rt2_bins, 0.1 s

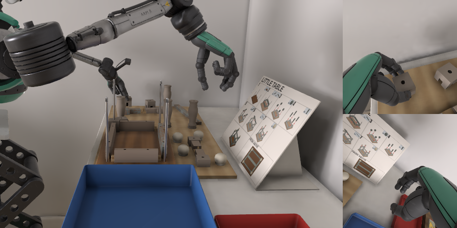R 545 -434 306, 2 0 -100, 94 -33 2, 31, tips 15 24 124, 24 70 125, 6 70 126, -10 40 66, -21 39 59. L 611 442 74, 43 -11 -89, -24 -97 1, 37, tips 17 -20 126, 21 -72 127, 4 -71 126, -10 -40 66, -22 -39 60. Base. Camera 80 -1121 459, 43 86 -27, 90 -44 4

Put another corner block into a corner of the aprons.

0 128 128 128 128 128 128 173 128 128 128 128 128 128 128 128 128 128 128 128 128 128 128 126 114 140 128 128 119 196 128 128 128 128 128 128 128 128 128 128 128 128 128 128 128 128 128 128
